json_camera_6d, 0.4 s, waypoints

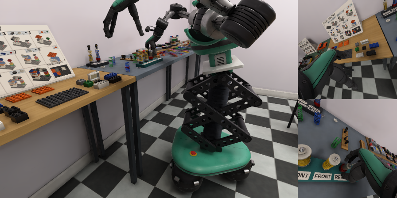R 13 -318 1148, 4 90 42, -62 -31 72, 38, tips 15 21 124, 24 73 125, 6 74 126, -10 40 64, -21 39 59. L -85 -239 587, 4 91 42, 99 1 -12, 96, tips 15 12 123, 21 -106 124, 4 -106 125, -13 -107 122, -28 -104 102. Base. Camera 1042, -3 -91 -41
{"right": {"position": [0.013, -0.318, 1.148], "rotation": [-0.784, 0.291, -0.548, -0.620, -0.311, 0.721], "gripper": 0.038, "thumb": [0.015, 0.021, 0.124], "index": [0.024, 0.073, 0.125], "middle": [0.006, 0.074, 0.126], "ring": [-0.010, 0.040, 0.064], "little": [-0.021, 0.039, 0.059]}, "left": {"position": [-0.085, -0.239, 0.587], "rotation": [0.109, -0.418, 0.902, 0.993, 0.005, -0.117], "gripper": 0.096, "thumb": [0.015, 0.012, 0.123], "index": [0.021, -0.106, 0.124], "middle": [0.004, -0.106, 0.125], "ring": [-0.013, -0.107, 0.122], "little": [-0.028, -0.104, 0.102]}, "base": [0.000, 0.000, 0.000]}

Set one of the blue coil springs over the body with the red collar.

{"right": {"position": [-0.007, -0.365, 1.092], "rotation": [-0.769, 0.298, -0.565, -0.638, -0.305, 0.707], "gripper": 0.037, "thumb": [0.015, 0.020, 0.124], "index": [0.023, 0.073, 0.125], "middle": [0.006, 0.073, 0.126], "ring": [-0.010, 0.040, 0.065], "little": [-0.021, 0.039, 0.059]}, "left": {"position": [-0.085, -0.239, 0.587], "rotation": [0.109, -0.418, 0.902, 0.993, 0.006, -0.117], "gripper": 0.096, "thumb": [0.015, 0.012, 0.123], "index": [0.021, -0.106, 0.124], "middle": [0.004, -0.106, 0.125], "ring": [-0.013, -0.107, 0.122], "little": [-0.028, -0.104, 0.102]}, "base": [0.000, 0.000, 0.000]}
